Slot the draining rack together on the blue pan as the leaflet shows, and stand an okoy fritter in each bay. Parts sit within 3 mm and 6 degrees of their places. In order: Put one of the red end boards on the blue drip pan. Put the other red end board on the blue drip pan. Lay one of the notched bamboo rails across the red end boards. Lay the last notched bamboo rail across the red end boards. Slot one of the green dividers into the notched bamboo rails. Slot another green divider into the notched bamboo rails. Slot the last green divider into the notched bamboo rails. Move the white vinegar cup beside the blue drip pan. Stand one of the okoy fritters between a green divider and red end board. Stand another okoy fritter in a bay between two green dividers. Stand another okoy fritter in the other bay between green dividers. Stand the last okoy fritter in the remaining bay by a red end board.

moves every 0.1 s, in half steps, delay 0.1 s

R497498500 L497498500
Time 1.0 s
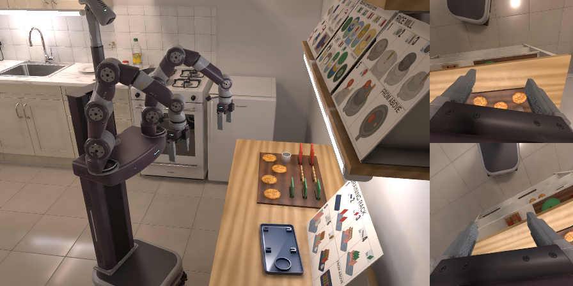C528 R462687572499600500543500590094e403595569 L514695664500600499543501590094e455601657

R497494500 L497494500
R499484499e500484500 L497482500e500484500
R499468499e500468500 L499468499e500468500
R497456500e500458500 L499456499e500460500
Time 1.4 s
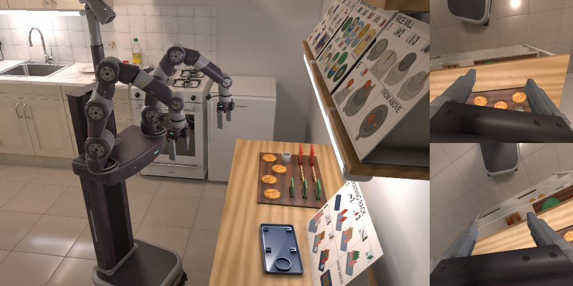C528 R463684572499600500543500590094e402594569 L514692664500600499543501590094e454600657

R497448500e494456500 L496446498e494456500
R496448498e494458500 L496446498e494456500
R496456498e497460500 L497456500e500460500
R497462500e500462500 L497460500e501460501
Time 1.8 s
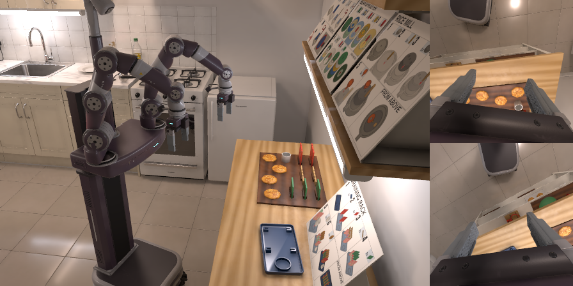C528 R462673572499600500543500590094e402585569 L514682664500600499543501590094e454590657

R497462500e500462500 L497462500e500460500
R499460499e500460500 L499460499e500462500
R499460499e501460499 L499460499e500462500
R497462500e500460500 L496460498e500460500
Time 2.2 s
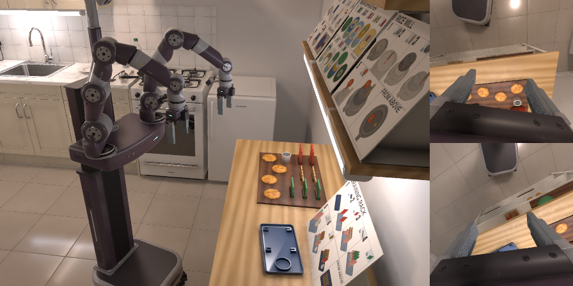C528 R463666572499600500543500590094e402576569 L514674664500600499543501590094e454582657

R496464498e500460500 L497462500e501460501
R496470498e506460500 L497470500e506462500
R497484500e506476500 L497484500e504478502
hold
